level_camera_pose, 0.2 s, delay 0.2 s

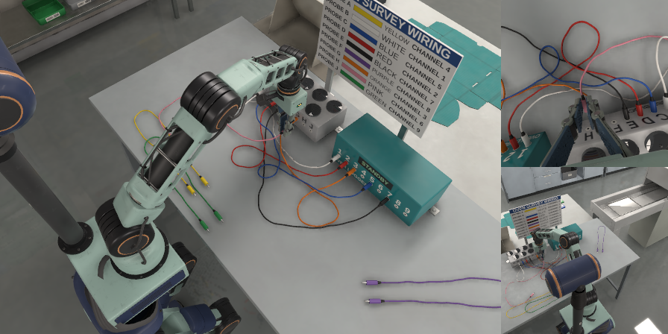R 86 1069 838, -1 100 0, -61 -1 79, 10. Base. Camera 1134, -2 84 55, 100 2 0
R522767460499600500439499579010 B500500500

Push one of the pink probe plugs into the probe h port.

R527770463500600500437500578000
